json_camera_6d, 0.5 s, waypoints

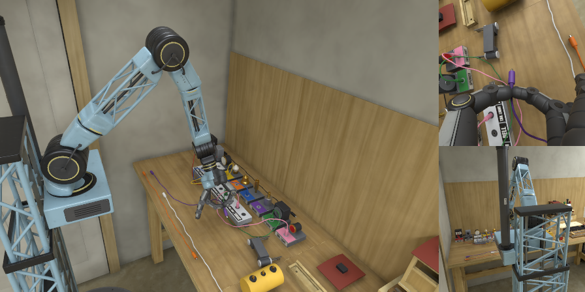R 18 268 1280, 31 94 10, -95 32 -4, 0, tips 0 -11 158, 30 117 163, 0 8 161, -30 118 163. Base. Camera 973, 5 -88 -47
{"arm": {"position": [0.018, 0.268, 1.280], "rotation": [0.072, 0.086, -0.994, -0.947, 0.320, -0.041], "gripper": 0.000, "thumb": [0.000, -0.011, 0.158], "index": [0.030, 0.117, 0.163], "middle": [0.000, 0.008, 0.161], "ring": [-0.030, 0.118, 0.163]}, "base": [0.000, 0.000, 0.000]}

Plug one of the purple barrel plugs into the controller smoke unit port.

{"arm": {"position": [0.042, 0.247, 1.296], "rotation": [-0.122, 0.405, -0.906, -0.950, 0.217, 0.225], "gripper": 0.000, "thumb": [0.000, -0.008, 0.156], "index": [0.030, 0.117, 0.163], "middle": [0.000, 0.002, 0.157], "ring": [-0.030, 0.118, 0.163]}, "base": [0.000, 0.000, 0.000]}
